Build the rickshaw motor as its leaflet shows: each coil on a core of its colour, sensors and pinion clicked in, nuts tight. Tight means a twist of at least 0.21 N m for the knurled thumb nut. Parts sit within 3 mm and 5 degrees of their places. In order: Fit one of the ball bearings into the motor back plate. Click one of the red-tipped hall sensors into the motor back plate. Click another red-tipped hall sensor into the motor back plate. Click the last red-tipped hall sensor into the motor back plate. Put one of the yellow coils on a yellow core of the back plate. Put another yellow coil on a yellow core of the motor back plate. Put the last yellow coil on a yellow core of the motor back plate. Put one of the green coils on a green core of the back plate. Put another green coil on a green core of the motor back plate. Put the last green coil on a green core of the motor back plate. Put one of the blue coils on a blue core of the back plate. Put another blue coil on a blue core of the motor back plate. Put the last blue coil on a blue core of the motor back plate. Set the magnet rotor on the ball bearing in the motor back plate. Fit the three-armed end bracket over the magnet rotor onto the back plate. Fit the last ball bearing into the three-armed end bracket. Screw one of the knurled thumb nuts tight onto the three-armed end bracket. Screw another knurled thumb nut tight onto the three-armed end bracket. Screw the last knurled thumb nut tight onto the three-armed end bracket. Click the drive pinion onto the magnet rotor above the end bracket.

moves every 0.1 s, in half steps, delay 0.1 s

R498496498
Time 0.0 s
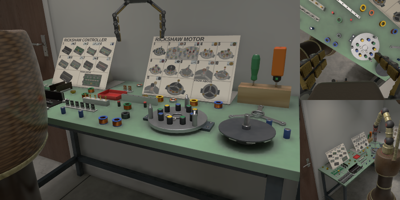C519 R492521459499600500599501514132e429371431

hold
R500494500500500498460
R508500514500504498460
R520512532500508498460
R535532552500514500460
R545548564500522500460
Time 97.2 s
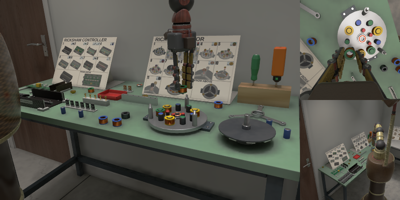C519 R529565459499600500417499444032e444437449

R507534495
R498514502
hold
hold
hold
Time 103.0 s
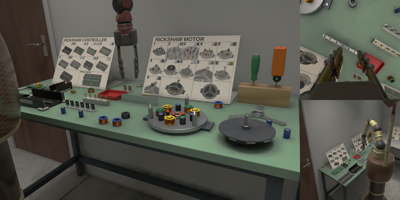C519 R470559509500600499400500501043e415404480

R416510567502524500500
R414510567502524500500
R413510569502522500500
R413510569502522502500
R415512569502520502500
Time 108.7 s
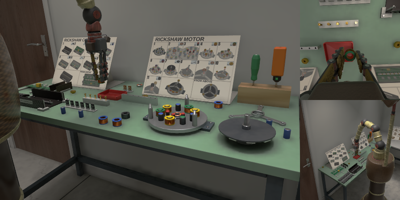C519 R438566530500600500413500550033e401404496

R569476416498518500500
R569478416498518498500
R569482418498520498500
R569486418498520500500
R569490418498520500500
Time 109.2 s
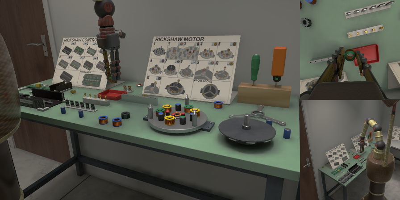C519 R459561506500600501425499566033e413401477

R569494416498520500500
R569496416498520498500
R569500416498520498500
R569504416498520498500
R569504418498520498500
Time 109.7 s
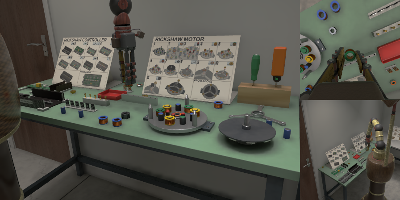C519 R478561483500600500439499579033e422405463

R569506418498518500500
R569508418500518500500
R569508418500520498500
R567510417498520498500
R569510420498520498500
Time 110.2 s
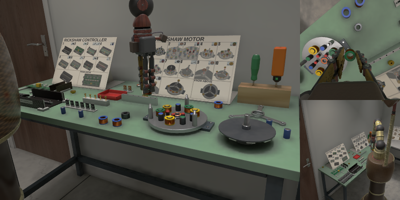C519 R497564461499600501454499589033e432413450

R569510420498520498500
R569510420498520498500
R566512421500518498500
R561512426500518498500
R548510442498514498500
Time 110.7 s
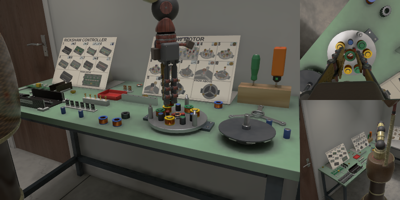C519 R515568439499600501471499596033e440427437

R532508461498508498500
R514510482
R503510496
R498506502
R498500502
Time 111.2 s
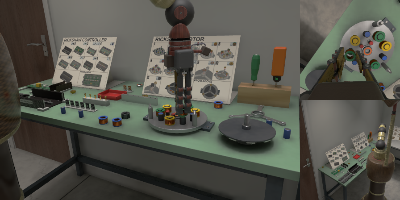C519 R521571431499600500476500597033e442432434

hold
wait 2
R498496502
R497496504
R497496506
hold
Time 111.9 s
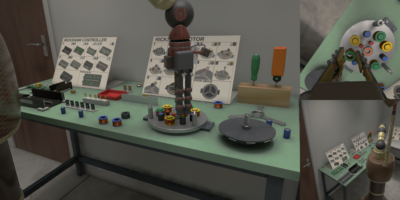C519 R522572432500600500476500597033e442432435

hold
hold
R498500500
R498504500
R496506499
R498508502
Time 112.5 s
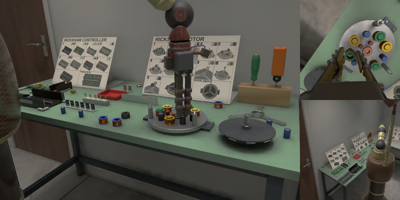C519 R522573432500600500476500597033e442433435

R498514502
R498518502
R498520500
R498518500
R496512501
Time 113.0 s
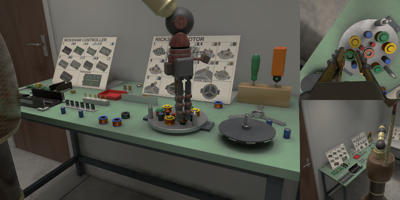C519 R521578432499600500476500597033e443438434

R498504502
hold
hold
R498502502500500500510
R498502502500500500504
hold
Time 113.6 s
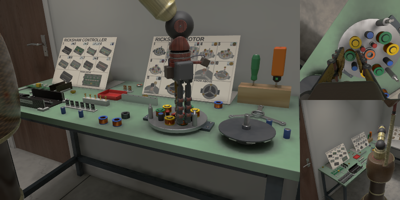C519 R521580432500600500476500597033e444439435

hold
hold
hold
hold
R496494499
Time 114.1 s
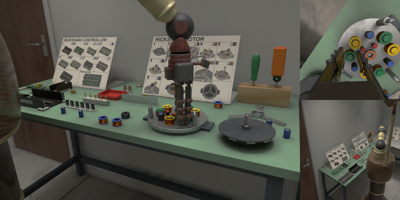C519 R522580432500600500476500597037e444439435

hold
hold
R498482502
R496464501
R487438504500498500500
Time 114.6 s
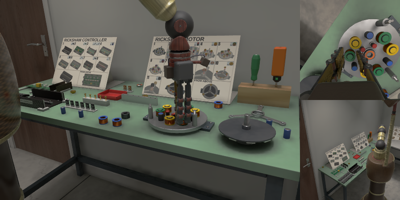C519 R521577432500600500476500597037e443436435

R470422508500494500506
R442428517500484500500
R412450524500474500500
R399478529500470502500
R396496531500470502500
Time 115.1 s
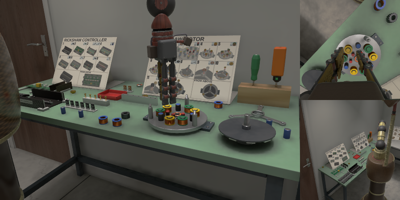C519 R507563436501600500462500593037e436418436

R394514530500470502500
R397520529500472502500
R399526529500472502500
R403530530500470502500
R411542528502474502500
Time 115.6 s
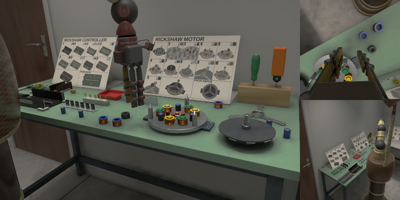C519 R480568444501600499439501579043e427408442

R426550522502480502500
R455546514500488502500
R480532506500496500500
R494516501
R496504497
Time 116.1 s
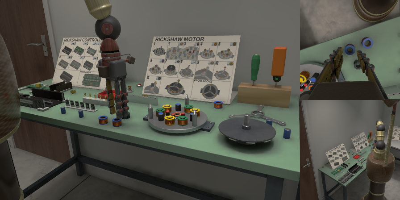C519 R467579449500600500429500570043e426412446

hold
hold
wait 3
R498498498
hold
hold
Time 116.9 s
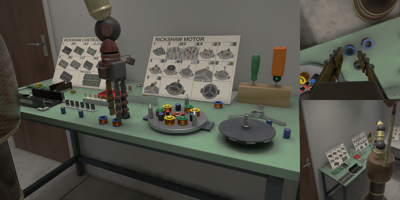C519 R467580449500600500429500571043e427413445

hold
R498506500
R498514500
R498518500
R500516500
R498510500
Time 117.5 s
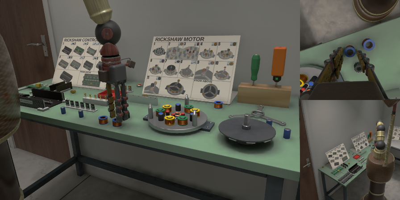C519 R467583449500600500429500571043e428417446

hold
hold
R498496498500500500484
hold
hold
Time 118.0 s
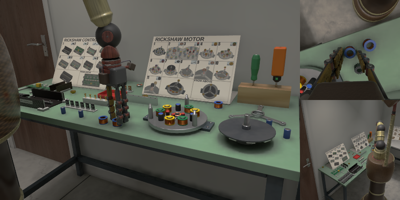C519 R467584448500600500429500571043e429417445

hold
hold
hold
hold
R498496500500500500491
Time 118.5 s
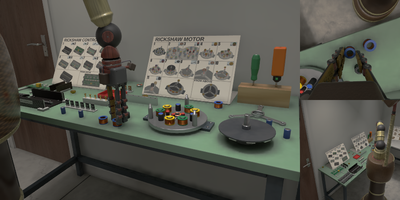C519 R467585448500600500429500571033e429417445

hold
hold
R500482500
R502464498
R519440498
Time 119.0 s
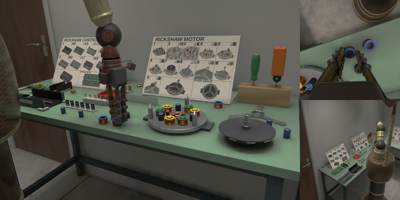C519 R467583449500600500429500571032e428416445

R538426493
R565422490
R582430489
R592444487
R599458484
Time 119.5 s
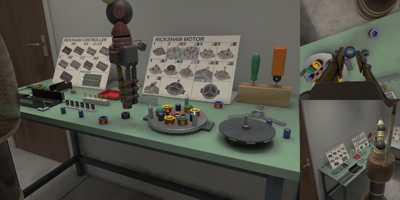C519 R480566447500600500429500571032e426407443

R601478483
R603494483500498498500
R603508485
R605516486
R601524485
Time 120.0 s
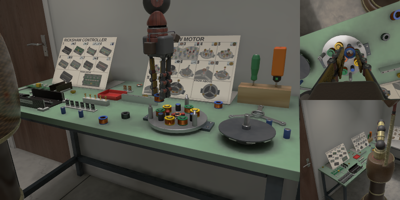C519 R511563442498600500428499570032e438421440

R594526486
R576522488
R554518492
R527516497
R506514499
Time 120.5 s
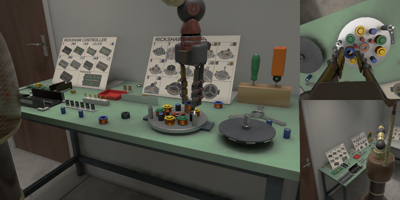C519 R532570438499600500428499570032e445441438

R498506502
hold
hold
hold
hold
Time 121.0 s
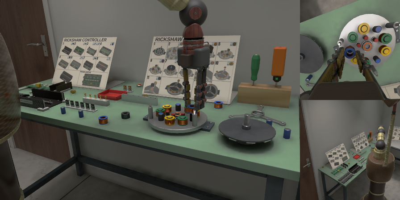C519 R533572439500600500428500570032e446442438

hold
hold
hold
R496496501
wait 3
R498498500
R496502499
R496504499
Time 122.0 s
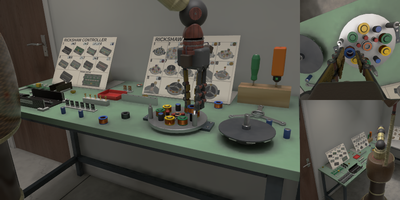C519 R532572439500600500428500570032e446442438

R498506502
R498512502
R498518502
R498520500
R498518500
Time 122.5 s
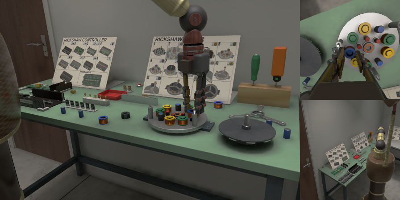C519 R532577439500600500428499570032e446445438

R496512499
R496506501
hold
hold
R498500500500500500510
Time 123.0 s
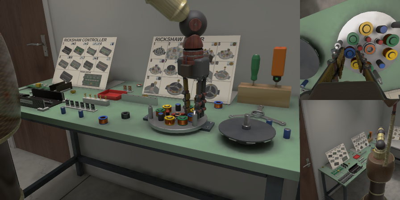C519 R532580439500600500428500570032e446448438

R498500500500500500504
hold
hold
hold
hold
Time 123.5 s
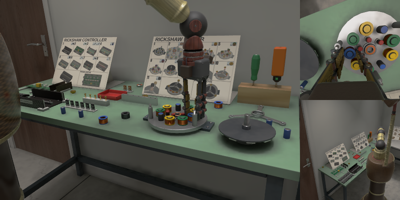C519 R533580439500600500428500570037e447449438

hold
R496494501
hold
hold
hold
R498482500
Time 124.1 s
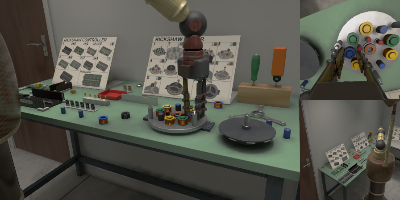C519 R532580439500600500428500570037e446448438

R498462500
R496436501500494500500
R487420502500488500506
R475416505500478500500
R455428510500468500500
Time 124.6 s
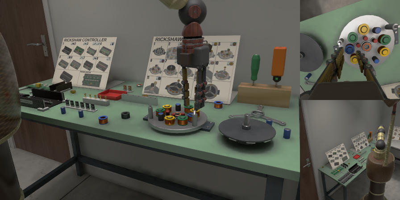C519 R532568439500600500425500567037e445438438

R436448514500462502500
R426464516498462502500
R419478517500462502500
R417486517500460502500
R415492516500462502500
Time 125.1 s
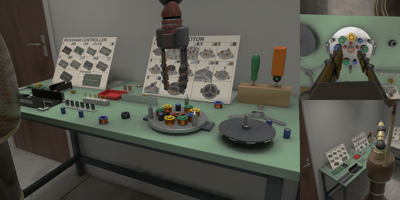C519 R513556443501600500406501535043e434413441

R415496516500462502500
R416502514500462502500
R416506514500462502500
R416512514500462502500
R418516513500462502500
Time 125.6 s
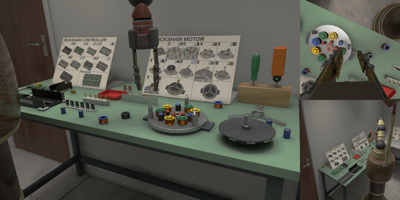C519 R493556447501600500400501503043e426404443

R418520513500462502500
R418522513500462502500
R418524513500462502500
R420524513500462502500
R424530514502462500500
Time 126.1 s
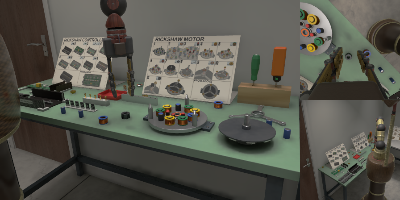C519 R471562451500600499405500467043e421400446

R426538512502462500500
R437550508500464500500
R452556507500466500500
R469550504500474502500
R487536502500486500500
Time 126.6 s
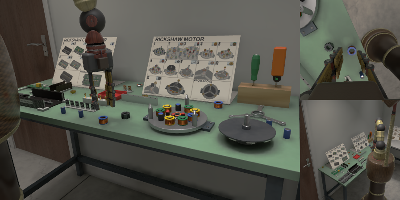C519 R454574454500600500422500437043e420405449

R496518499500494500500
hold
hold
hold
hold
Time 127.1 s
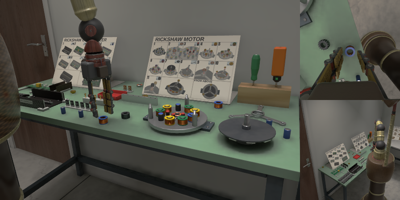C519 R452580454500600500427500432043e422410450

hold
hold
R501498496
hold
hold
hold
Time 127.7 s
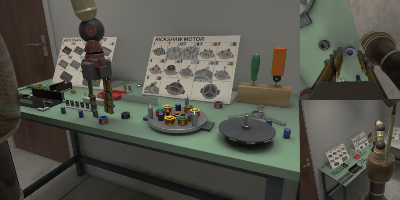C519 R453580454500600500427500432043e422410450

R496506499
R496516499
R498520500
R500518500
hold
R498500500
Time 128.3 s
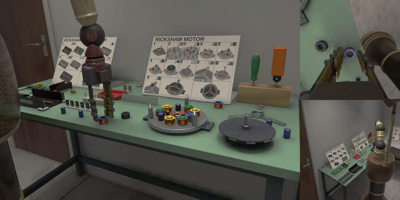C519 R452585454500600500427499432043e424414450

R498496500500500498484
hold
R498498498
R498498498
hold
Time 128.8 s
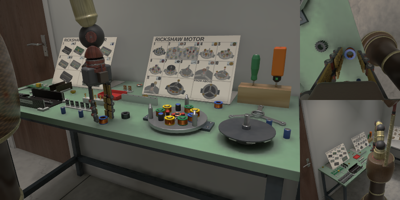C519 R452584454500600500427500432041e424414450

hold
hold
hold
R498496500500500500492
hold
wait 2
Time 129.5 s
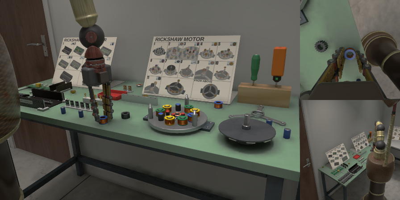C519 R452585454500600500427500432032e424414450

hold
hold
R500482498
R504466499500498500500
R526446503500486500500
R550436506500474502500
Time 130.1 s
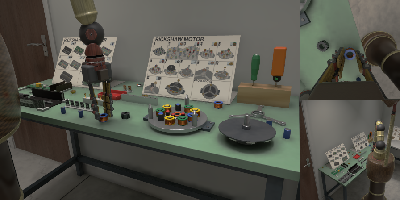C519 R453580454500600500428500430032e422409450

R577440511500466502500
R593454512500464500500
R601468514500462500500
R603478514500462500500
R605488514500464498500
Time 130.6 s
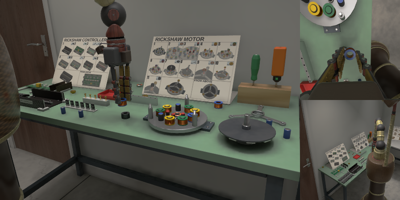C519 R477568457499600500455499411032e426408450

R606494512500464498500
R604496512500462498500
R604498512501462496500
R604500512501464496500
R598502511500466498500
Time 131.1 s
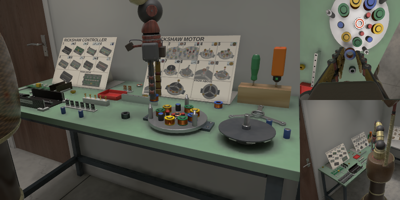C519 R506568461499600500488500401032e437422451

R578502509500476498500
R554504506501488496500
R526508503501496496500
R506512499
hold
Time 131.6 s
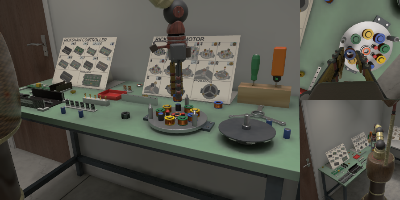C519 R522571463500600500504500400032e442433452

hold
hold
R498498500
hold
R498500500
